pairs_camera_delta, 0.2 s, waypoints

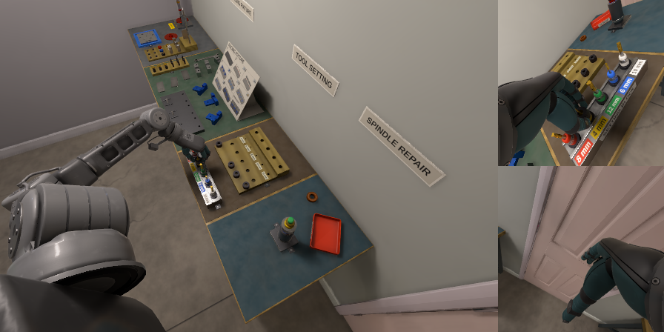R 345 453 54, 0 56 83, 89 -37 25, 96, tips 15 -12 123, 21 106 124, 4 106 125, -13 107 122. L -198 -24 880, 0 56 83, -100 -1 1, 18, tips 16 -30 124, 24 -63 125, 6 -63 125, -10 -42 56. Base. Head 63 56. Camera 783, 0 -56 -83

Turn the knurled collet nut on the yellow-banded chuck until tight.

R: position x=+0 y=+0 z=+0 | L: rotation rx=+0.0 ry=+14.6 rz=+21.5 grip=-15 thumb thumb_x=+0 thumb_y=-9 thumb_z=-2 index index_x=-1 index_y=+4 index_z=-1 middle middle_x=+0 middle_y=+4 middle_z=-2 ring ring_x=+0 ring_y=+0 ring_z=+0 | base forward=+0 left=+0 turn_left=+0.0
